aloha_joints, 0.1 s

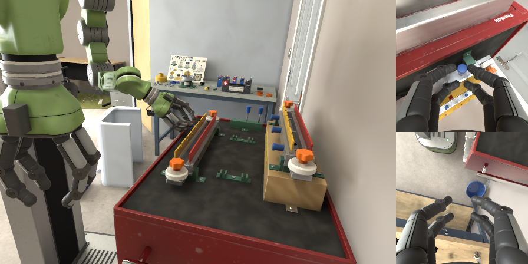R joints 49 -14 90 37 118 151 61, 358 -519 1100, 0 0 -100, 99 14 0, 35, tips 19 -26 147, 18 26 147, -18 25 147, -18 -25 147. L joints -47 -34 43 93 105 91 89, 464 58 1013, 78 24 -58, 11 86 50, 20, tips 19 17 146, 18 -19 146, -18 -11 146, -18 11 147. Torso joints 845. Base. Camera 583 -791 1315, -9 92 -37, 99 12 5
[-0.812, -0.594, 0.746, 1.629, 1.825, 1.592, 1.557, 0.16, 0.019, 0.017, 0.146, 0.018, -0.019, 0.146, -0.018, -0.011, 0.146, -0.018, 0.011, 0.147, 0.856, -0.250, 1.579, 0.653, 2.053, 2.627, 1.057, 0.28, 0.019, -0.026, 0.147, 0.018, 0.026, 0.147, -0.018, 0.025, 0.147, -0.018, -0.025, 0.147, 0.845, 0.000, 0.000, 0.000]

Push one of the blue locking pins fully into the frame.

[-0.835, -0.620, 0.744, 1.649, 1.809, 1.610, 1.569, 0.11, 0.019, 0.013, 0.146, 0.018, -0.015, 0.146, -0.018, -0.007, 0.146, -0.018, 0.006, 0.147, 0.855, -0.248, 1.578, 0.652, 2.053, 2.626, 1.058, 0.28, 0.019, -0.026, 0.147, 0.018, 0.026, 0.147, -0.018, 0.025, 0.147, -0.018, -0.026, 0.147, 0.845, 0.000, 0.000, 0.000]
